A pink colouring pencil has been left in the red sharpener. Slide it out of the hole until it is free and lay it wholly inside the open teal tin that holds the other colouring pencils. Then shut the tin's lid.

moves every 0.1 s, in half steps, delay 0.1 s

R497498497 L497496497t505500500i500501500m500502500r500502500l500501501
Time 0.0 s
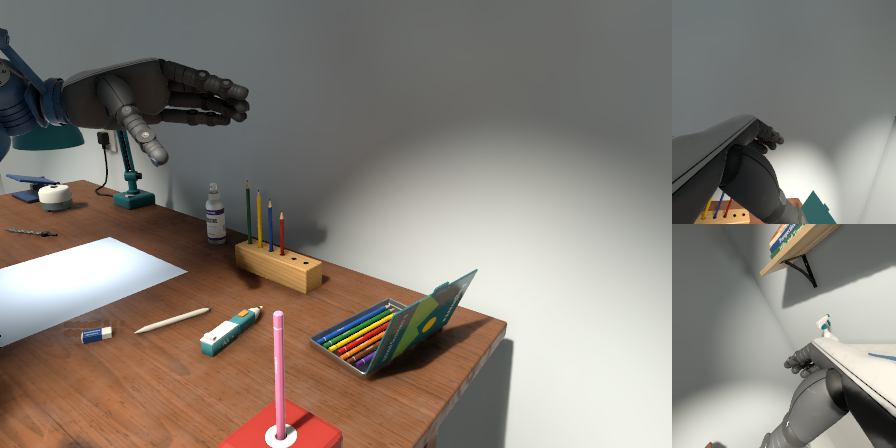C520 R534510234520544587598497479136t521485675i530648677m506649678r482650673l460647646e440565126 L452525413585538464449540424137t521515675i530352677m506351678r482350673l460353646e358577326

Lt505498500i501497499m500512501r500512502l498508505
L499498499t502484503i501512503m499512501r498512503l497510505
Lt497472505i503512504m498510502r495513502l497511505
R500498497 Lt497473504i502512503m498512500r495513502l497511504
Lt500474502i501512502m500512500r496513501l498511504
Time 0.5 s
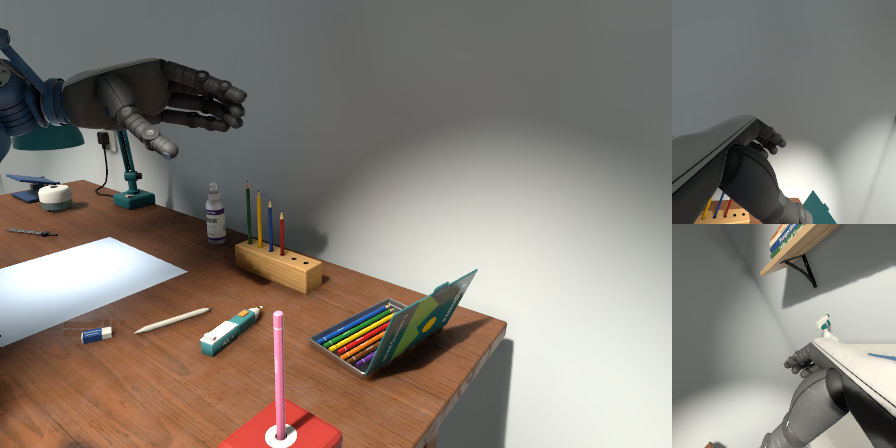C520 R534510234520544587598497479136t521485675i530648677m506649678r482650673l460647646e440565126 L452525413585539464449540424111t523495679i532362680m504364680r479365675l457365652e358577326

Lt503474500i500512502m501512500r499512501l498511503
Lt503478499i499512501m502512499r500512500l498511503
Lt502484499i499512501m501512499r501512500l499511502
Lt501491499i499512501m501512499r501512499l499511502
Lt501493499i499512500m500512498r502512499l499511501
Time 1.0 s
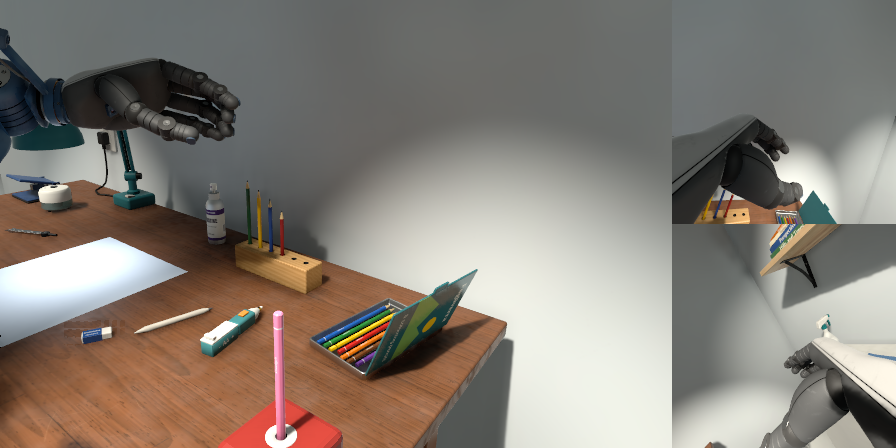C520 R534510234520544587598497479136t521485675i530648677m506649678r482650673l460647646e440565126 L452525413585538464449540424057t526461680i532381682m506385678r477386676l454384657e358577326

Li499512500m500511498r502512498l500511501
Lt501496499i499512499m500511497r502511498l501511501
Lt501496499i499512499m500511497r502511498l502510500
Lt500497498i500510498m500511496r502511497l503510500
L498496496t500498499i500507499m501511496r501511497l504510499
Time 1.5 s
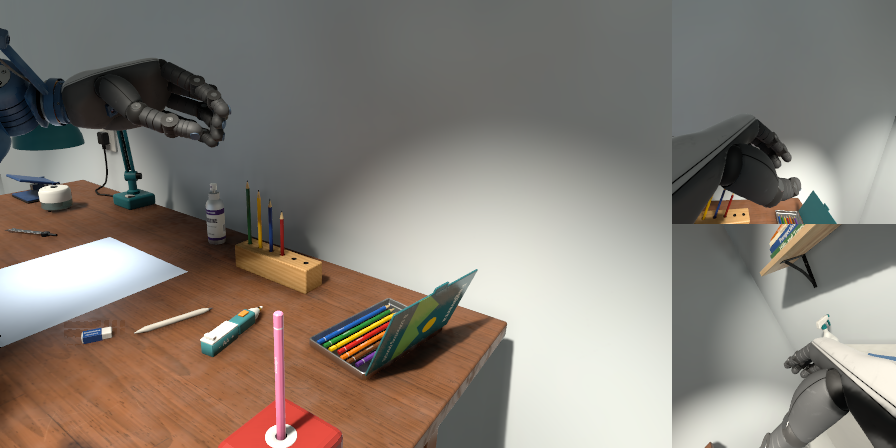C520 R534510234520544587598497479136t521485675i530648677m506649678r482650673l460647646e440565126 L452525413585538464449540424031t528454678i530401682m506403674r480404673l454401658e358577326

L497494495i500505499m501510496r501511496l504509499
Li500505498m501510495r501511496l504509498
L497494497i500503499m500510495r502510496l504509498
Li500503499m500510495r502510495l504509498
Li500503499m500509494r501510495l504509497
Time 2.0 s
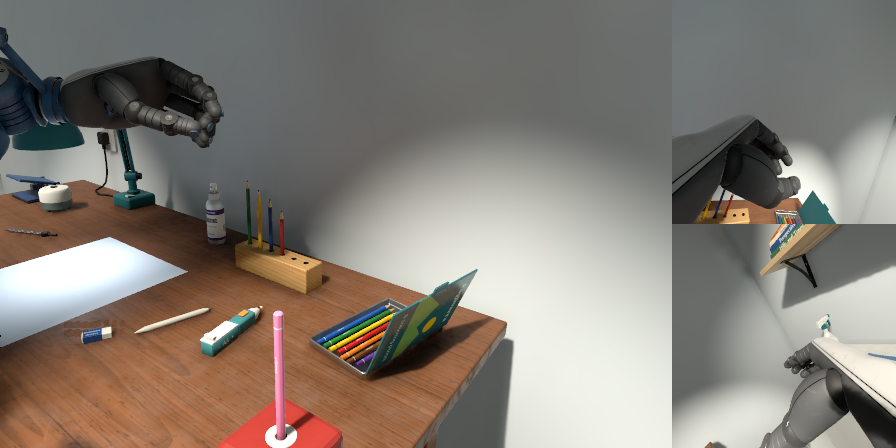C520 R534510234520544587598497479136t521485675i530648677m506649678r482650673l460647646e440565126 L451524413585539464449540424017t528453677i530409679m507420667r482422667l461416656e357577326

L500498494m500509494r501510495l504509497
L507504477502504504500m500509494r501509494l504509497
L517512456501510508500m500509494r501509494l504509496
L529522435501516514500m501508493r501509494l503509496
L538528418500520518500m501508493r501509493l503508496
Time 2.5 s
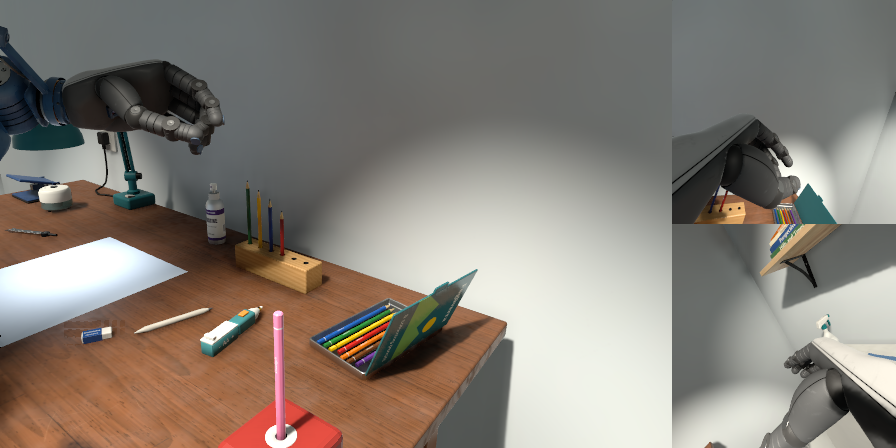C520 R534510234520544587598497479136t521485675i530648677m506649678r482650673l460647646e440565126 L454527406581542460444538426008t528452677i530412678m506435657r484437658l467431650e356577325

L543530410500522518500m502508493r502508493l504508495e490500496
L544532405501522520500m501507493r501508493l504508495e494500500
L545532404501524520500m500507492r501508493l504508495e495498503
L542532404500524521500m500507492r501507492l504507494e496496510
L542534404500524521500m500506492r501507492l504506495e502496513
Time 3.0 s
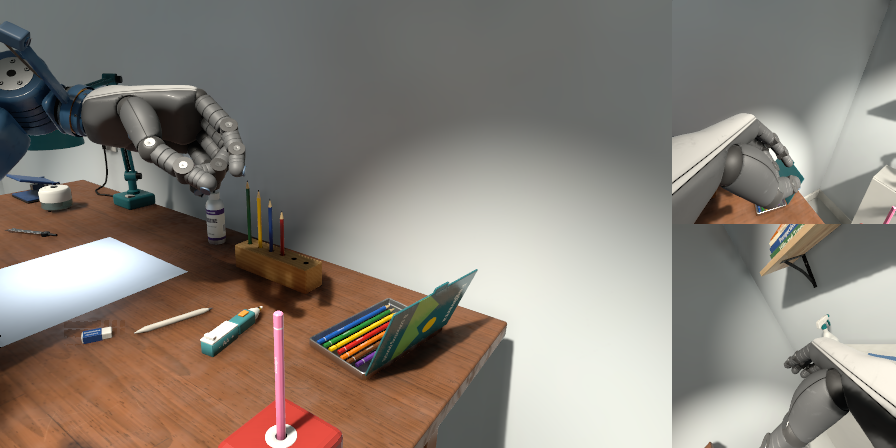C520 R534510234520544587598497479136t521485675i530648677m506649678r482650673l460647646e440565126 L466537381562556445424526440002t528452677i530412678m508447645r486451647l471444643e353577324

L545534404501524520500m500506492r501507492l503504496e506496514
L547532402501524520500m500506492r501506492l503503496e512494516
L545532404501522523500m500505492r501505493e518494519
L544532408501522520500m500503493r500503494l503501497e525496520
L540528415501520517500m500502495r500502495l503501497e528496520
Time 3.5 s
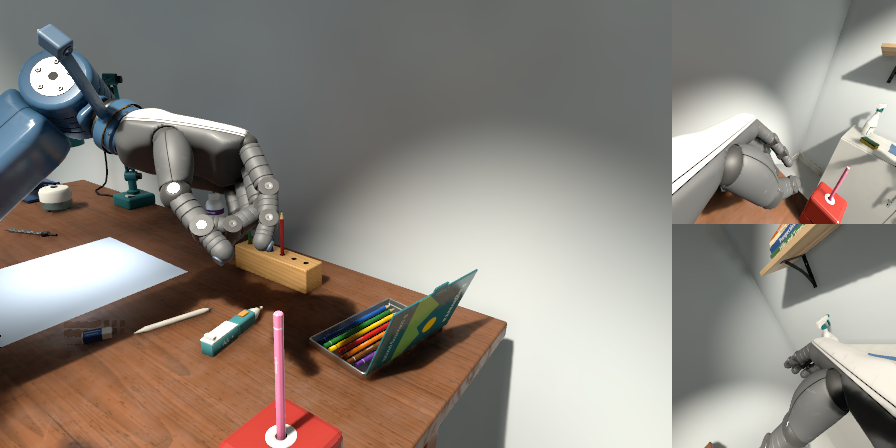C520 R534510234520544587598497479136t521485675i530648677m506649678r482650673l460647646e440565126 L477548354537566435410509458000t528453677i530412678m508456633r488460635l472451636e354576327

L531522432501516514500m500501495r500502495l503501497e526496515
L521514449501512511500m500500496r500501496l504500497
L511506472m500500496r500501496l504500497
L504500490m500500496r500500496l503500497
Lm500500496r500500496l503501497
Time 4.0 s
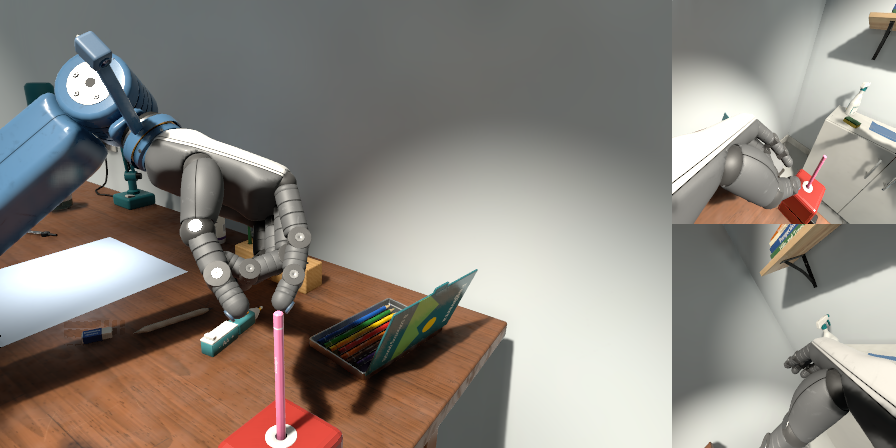C520 R534510234520544587598497479136t521485675i530648677m506649678r482650673l460647646e440565126 L483553341522570432405500468000t528453677i530412678m508456626r488461629l473453631e360575331

Lr500500496l504501497
L498498496m500500499r500500499l504500499
L506502478r500500499l503500499
L513508458r500500499l503500499
L515508450
L513506452
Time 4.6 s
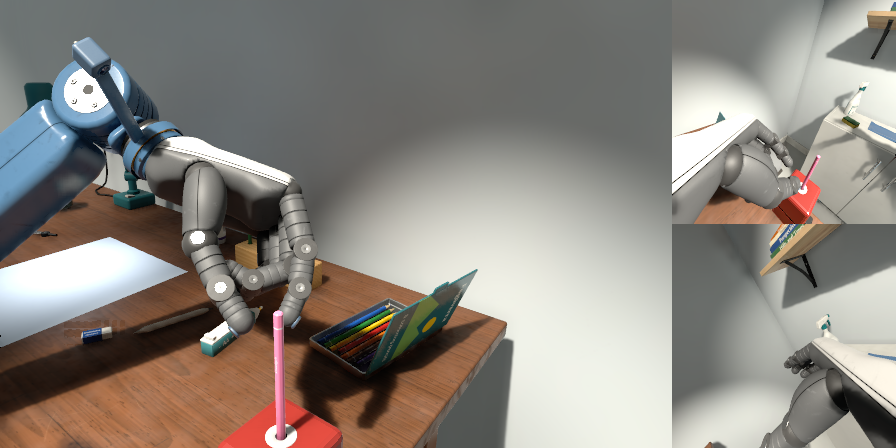C520 R534510234520544587598497479136t521485675i530648677m506649678r482650673l460647646e440565126 L485554335523569432405500468000t528453677i530412678m508456623r488461625l472455628e360576328

L512502460r500500499
L511500464e514508481
L509498468e516506482
L505498473l503500499
L502498483
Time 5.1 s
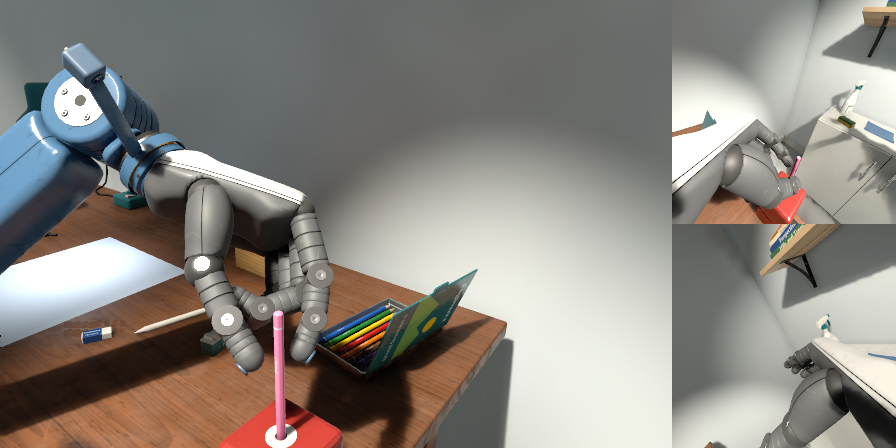C520 R534510234520544587598497479136t521485675i530648677m506649678r482650673l460647646e440565126 L488555325523570432405500468000t528453677i530412678m508456623r488461624l473455628e362578323

Lr500500499
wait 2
Ll503500499
Lt500498500i500501500m500500499
hold
Lt500498500
Lt500497499i500501500
hold
Lt500497500i500501500
Li500502500m500500499
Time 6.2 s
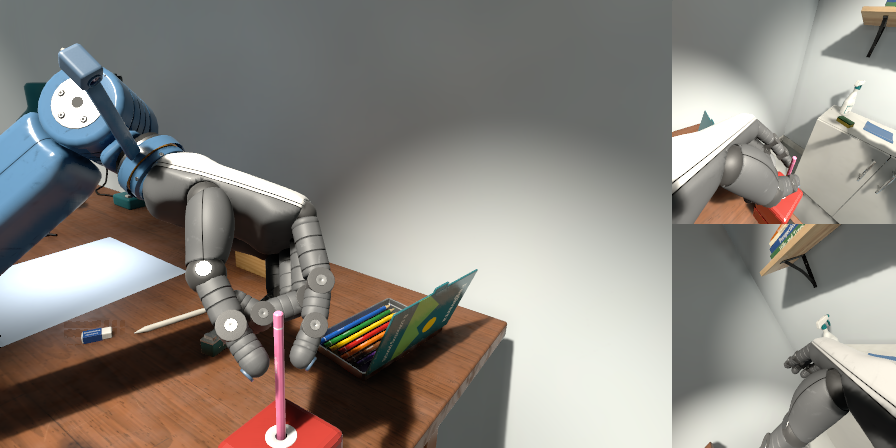C520 R534510234520544587598497479136t521485675i530648677m506649678r482650673l460647646e440565126 L489555324523569432405500468000t528449677i530414678m508456622r488461624l472455627e362578322

Lt500498500
Lt500497499i500502499
Lt500496499i500503499
Lm500500499
hold
Lt500498500i500501500
Lm500500499
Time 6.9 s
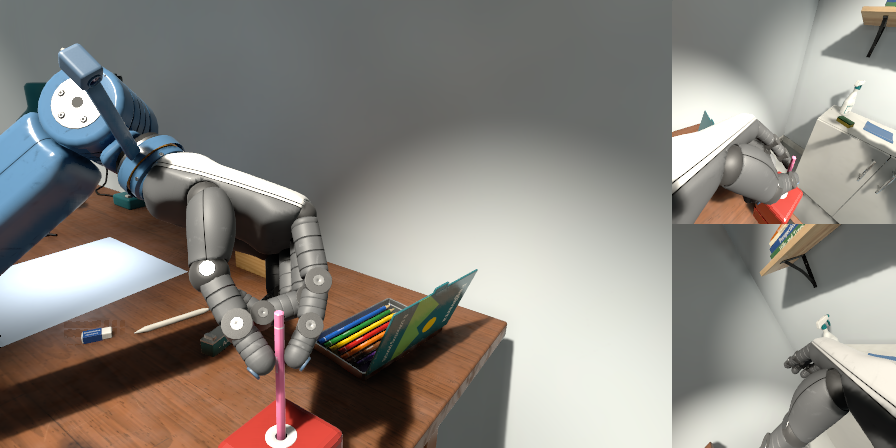C520 R534510234520544587598497479136t521485675i530648677m506649678r482650673l460647646e440565126 L489555324523569432405500468000t529445676i530418678m508456621r488461624l472455627e362578322

Lt501498500
Lt501497499i500502500
Lt501496499
L499494499
L500474497t501496499
L500452497m500500499
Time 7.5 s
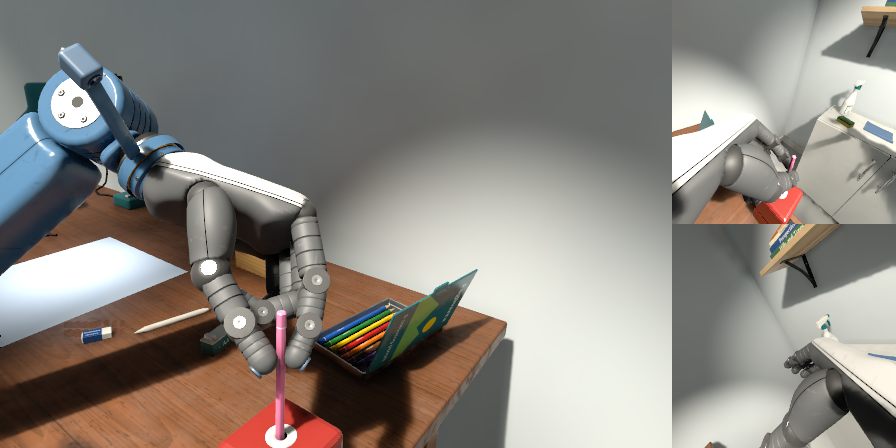C520 R534510234520544587598497479136t521485675i530648677m506649678r482650673l460647646e440565126 L489555324523569432405500468000t530443676i530418678m508456620r488461624l472455627e362578322

L497438497t501496499
L499432499e542488534
L500430503503502500500e546484538
L502436510508506497500e544478547
L507460525517510493500e527476548
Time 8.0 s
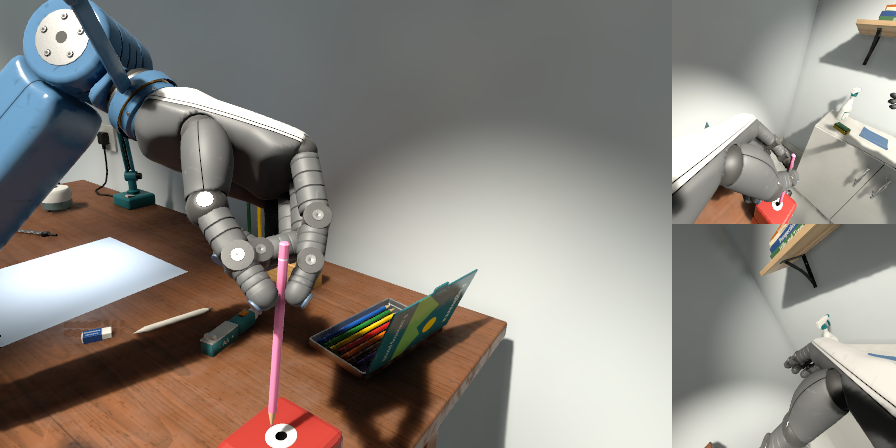C520 R534510234520544587598497479136t521485675i530648677m506649678r482650673l460647646e440565126 L489540324523570432405501468000t530442676i530417678m508455620r488461624l473455627e370575330

L511488539523514489500e512478543
L513506546528516487500
L511514547528516487500
L510516546528516487500
L510516546529516486500
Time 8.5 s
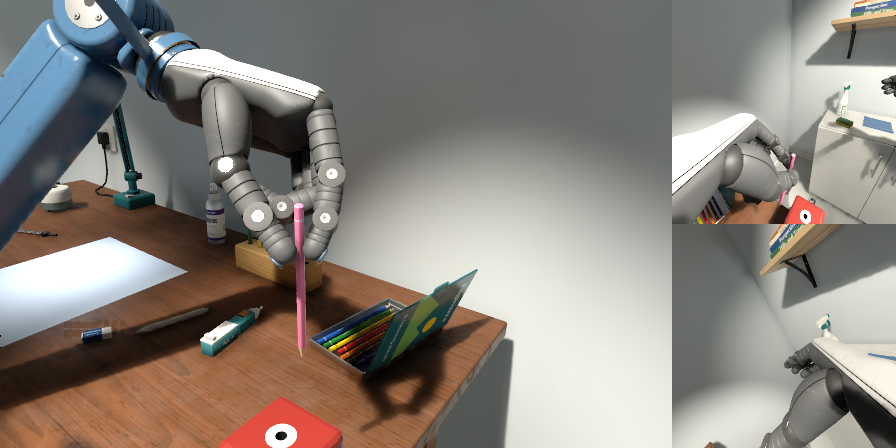C520 R534510234520544587598497479136t521485675i530648677m506649678r482650673l460647646e440565126 L492537335522581446403515483000t530442676i530417678m508455620r488461624l473455627e372570342

L511514547529516486500
L511516547530516487500
L510518546530514487500
L510518546529514486500e495492514
L511520547528516487500e495492512
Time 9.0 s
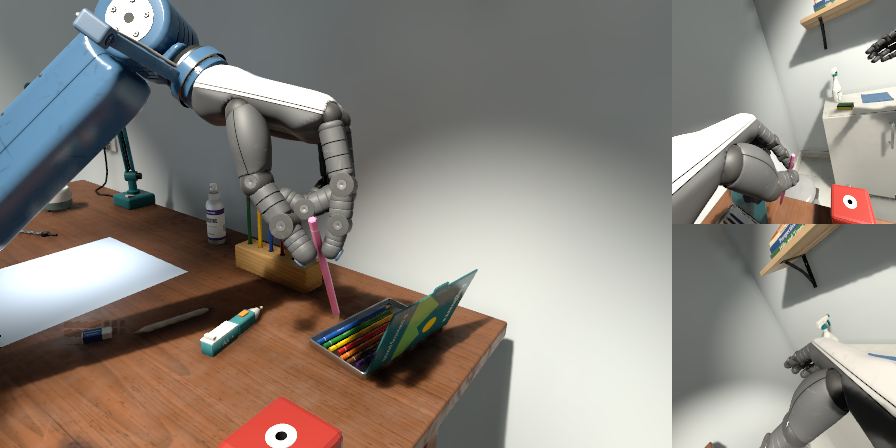C520 R534510234520544587598497479136t521485675i530648677m506649678r482650673l460647646e440565126 L496543350525591467404528504000t530442676i530417678m508455620r488461624l473455627e369565349

L513526546528516487500
L511530547530514487500
L511534547530514487500
L513536549529516486500
L514540550529516486500
